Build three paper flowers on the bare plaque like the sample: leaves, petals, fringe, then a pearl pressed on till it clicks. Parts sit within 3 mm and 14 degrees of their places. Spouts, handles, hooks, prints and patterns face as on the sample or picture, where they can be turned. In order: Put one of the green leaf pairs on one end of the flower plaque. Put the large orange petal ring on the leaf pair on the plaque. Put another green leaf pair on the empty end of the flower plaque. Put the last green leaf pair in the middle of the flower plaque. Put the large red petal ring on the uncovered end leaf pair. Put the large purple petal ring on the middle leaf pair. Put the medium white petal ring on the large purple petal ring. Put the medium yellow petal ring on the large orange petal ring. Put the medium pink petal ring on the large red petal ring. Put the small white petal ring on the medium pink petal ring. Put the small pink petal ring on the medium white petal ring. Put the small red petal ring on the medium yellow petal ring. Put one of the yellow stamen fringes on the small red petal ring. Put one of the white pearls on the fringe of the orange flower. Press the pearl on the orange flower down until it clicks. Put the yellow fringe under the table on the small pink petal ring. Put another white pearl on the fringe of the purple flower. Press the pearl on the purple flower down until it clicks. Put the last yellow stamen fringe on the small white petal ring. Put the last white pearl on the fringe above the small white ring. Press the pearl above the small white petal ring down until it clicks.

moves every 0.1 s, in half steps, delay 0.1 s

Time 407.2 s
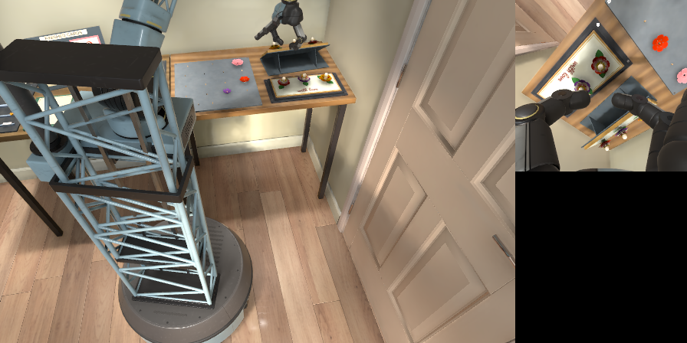C549 R528672571500600500420500559029t500473658i530625657m500525660r470624657e459535508

hold
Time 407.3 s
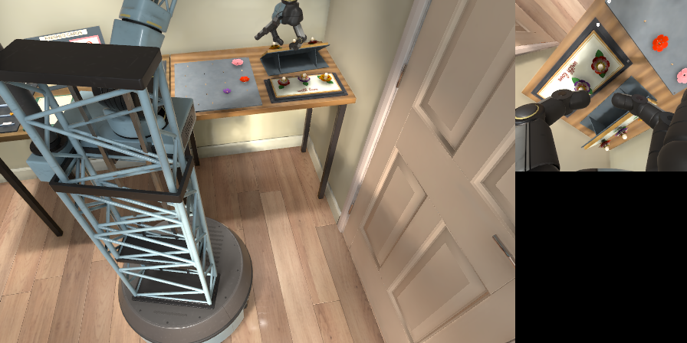C549 R528672571500600500420500559029t500473658i530625657m500525660r470624657e459535508

done
